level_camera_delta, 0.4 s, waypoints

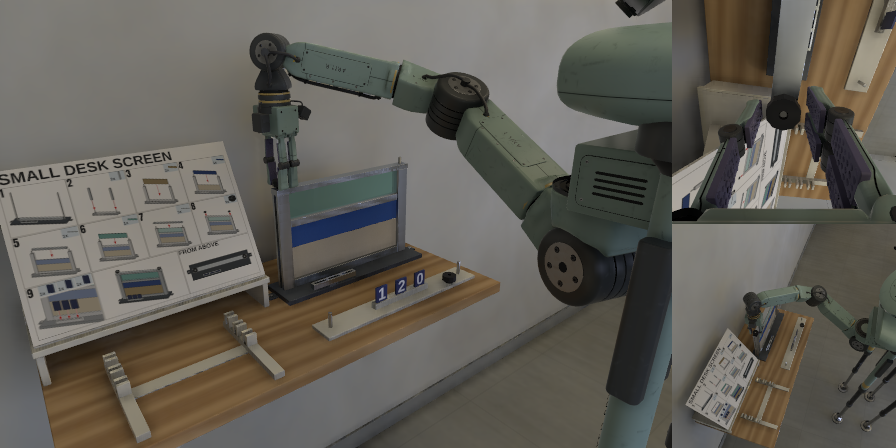R -123 244 958, 0 100 0, 69 0 -72, 41. Base. Camera 1310, -1 34 94, 100 3 0

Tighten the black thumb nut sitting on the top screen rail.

R500501500500403500500 B500500500
